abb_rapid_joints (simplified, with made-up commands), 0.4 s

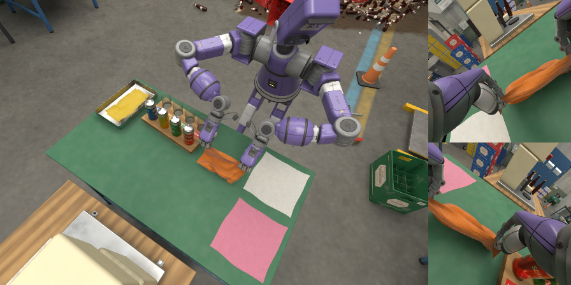R joints 117 41 -106 115 -133 70 -93, 522 -100 93, 0 0 -100, 100 -1 0, 0, tips 17 43 124, 22 57 124, 3 49 126, -13 47 122. L joints 114 40 -104 114 46 -70 85, 524 95 91, 0 0 -100, -100 1 0, 0, tips 18 -41 123, 21 -59 124, 5 -50 127, -13 -50 122. Torso joints 444. Base. Camera 1026 172 1035, -48 -23 -85, -53 85 6
T_ROB_R: MoveAbsJ [116.7,40.9,-106.2,115.1,-133.3,70.0,-92.8], v10, fine, tool0;
T_ROB_R: g_MoveTo 0.0;
T_ROB_R: Set_thumb [17.1,43.3,123.8];
T_ROB_R: Set_index [21.6,57.2,124.2];
T_ROB_R: Set_middle [3.4,49.1,126.4];
T_ROB_R: Set_ring [-12.8,47.0,121.7];
T_ROB_L: MoveAbsJ [114.2,40.5,-103.6,114.4,45.9,-70.5,84.9], v10, fine, tool0;
T_ROB_L: g_MoveTo 0.0;
T_ROB_L: Set_thumb [17.6,-41.3,122.6];
T_ROB_L: Set_index [21.4,-58.5,123.8];
T_ROB_L: Set_middle [4.7,-50.0,126.6];
T_ROB_L: Set_ring [-12.9,-49.7,121.8];
Set_torso [443.7];
Set_base [0.0,0.0,0.0];

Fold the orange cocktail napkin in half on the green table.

T_ROB_R: MoveAbsJ [119.8,40.9,-104.1,114.4,-128.5,71.3,-95.8], v80, fine, tool0;
T_ROB_R: Set_thumb [17.0,63.4,115.3];
T_ROB_R: Set_index [20.7,48.9,121.2];
T_ROB_R: Set_middle [4.7,40.0,121.5];
T_ROB_R: Set_ring [-12.0,47.4,121.6];
T_ROB_L: MoveAbsJ [117.0,40.8,-101.1,114.0,50.5,-72.0,81.8], v80, fine, tool0;
T_ROB_L: Set_thumb [16.8,-56.6,116.3];
T_ROB_L: Set_index [20.5,-51.8,121.7];
T_ROB_L: Set_middle [5.0,-41.3,122.0];
T_ROB_L: Set_ring [-12.9,-49.6,121.8];
Set_base [0.1,0.1,0.0];
